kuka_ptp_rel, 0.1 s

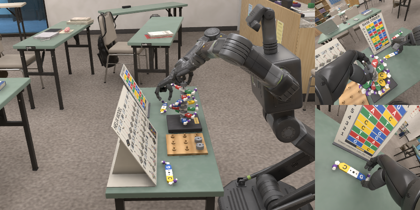R joints 117 55 -121 110 54 -58 80, 557 -274 53, 0 0 -100, 98 -18 0, 38, tips 15 20 125, 24 73 125, 7 74 126, -10 41 66, -22 39 59. L joints 141 26 -112 117 84 -50 95, 460 -28 238, -5 -31 -95, -99 15 0, 28, tips 15 -26 124, 24 -69 125, 6 -69 125, -10 -43 56, -22 -42 51. Torso joints 173. Base. Camera 553 1537 821, 2 -91 -41, -100 -1 -3

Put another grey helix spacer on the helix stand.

R: GRIP(39.0)
L: PTP_REL {A1 -0.38, A2 0.00, A3 -0.22, A4 0.32, A5 -0.86, A6 0.13, A7 0.63}
L: GRIP(12.5)
